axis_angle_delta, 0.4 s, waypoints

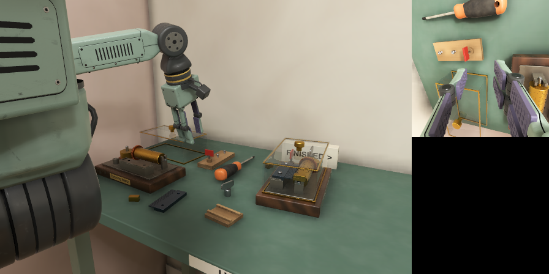R 743 130 934, 31 -2 -95, -93 21 -31, 40. Base. Camera 80 -282 1143, 84 47 -28, 48 -88 -3

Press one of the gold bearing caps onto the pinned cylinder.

position: 9.1 -13.8 -2.0; rotation: -0.61 0.65 -0.46 17.3
base: 0.0 0.0 0.0
